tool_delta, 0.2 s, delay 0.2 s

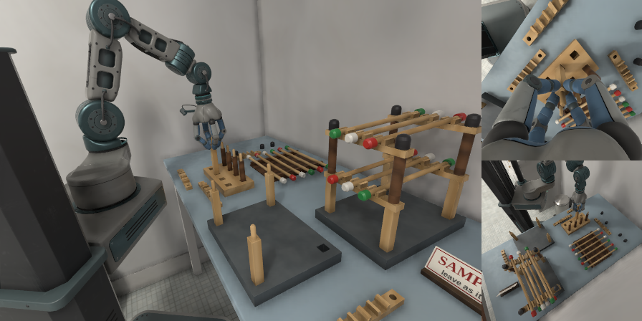R -135 278 891, 5 100 2, 90 -5 44, 13, tips 0 -16 156, 17 0 157, 0 16 157, -15 0 157. Base. Camera 431, -4 37 93, 100 10 0

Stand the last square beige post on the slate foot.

R449490461500500500487t500521487i468500478m500468478r532500478 B500500500
